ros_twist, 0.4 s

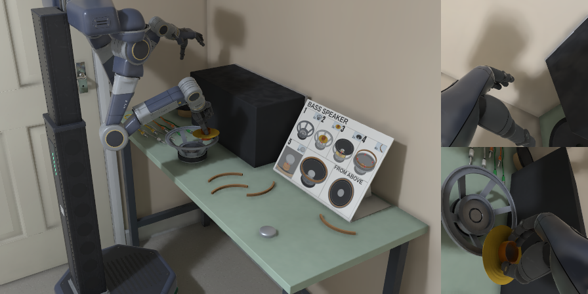R 358 -194 160, 33 -15 -93, 40 92 0, 34, tips 16 22 124, 24 72 125, 7 71 125, -10 43 56, -22 42 51. L 536 239 341, 37 33 -87, -92 -4 -40, 96, tips 15 12 123, 21 -106 124, 4 -106 125, -13 -107 122, -28 -104 102. Base. Camera -491 -1724 930, 46 77 -44, 86 -51 0

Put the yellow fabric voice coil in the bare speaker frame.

right_twist: {linear: {x: -0.025, y: 0.212, z: -0.032}, angular: {x: 0.00, y: 0.00, z: 0.62}}
right_gripper: {position: 0.019}
right_thumb: {thumb_x: -0.001, thumb_y: -0.003, thumb_z: 0.001}
right_index: {index_x: 0.000, index_y: 0.000, index_z: 0.000}
right_middle: {middle_x: 0.000, middle_y: 0.000, middle_z: 0.000}
right_ring: {ring_x: 0.000, ring_y: 0.000, ring_z: 0.000}
right_little: {little_x: 0.000, little_y: 0.000, little_z: 0.000}
left_twist: {linear: {x: 0.000, y: 0.001, z: 0.000}, angular: {x: 0.00, y: 0.00, z: 0.00}}
left_gripper: {position: 0.096}
left_thumb: {thumb_x: 0.000, thumb_y: 0.000, thumb_z: 0.000}
left_index: {index_x: 0.000, index_y: 0.000, index_z: 0.000}
left_middle: {middle_x: 0.000, middle_y: 0.000, middle_z: 0.000}
left_ring: {ring_x: 0.000, ring_y: 0.000, ring_z: 0.000}
left_little: {little_x: 0.000, little_y: 0.000, little_z: 0.000}
cmd_vel: {linear: {x: 0.000, y: 0.000}, angular: {z: 0.000}}
